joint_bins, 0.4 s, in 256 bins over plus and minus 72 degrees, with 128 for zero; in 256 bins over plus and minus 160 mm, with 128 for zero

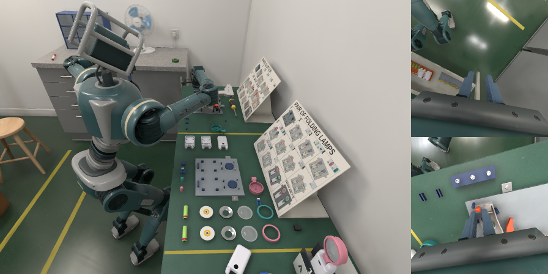R joints 95 6 -95 65 -83 88 -77, 534 2 51, 0 0 -100, 70 71 0, 13. L joints 125 89 -107 119 99 -106 5, 330 409 122, 0 0 -100, 43 90 0, 27. Torso joints 263. Base. Camera -299 -820 695, 59 53 -61, 69 -73 4

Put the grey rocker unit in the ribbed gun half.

126 128 127 128 127 126 128 19 128 128 128 128 128 128 128 63 128 128 128 128
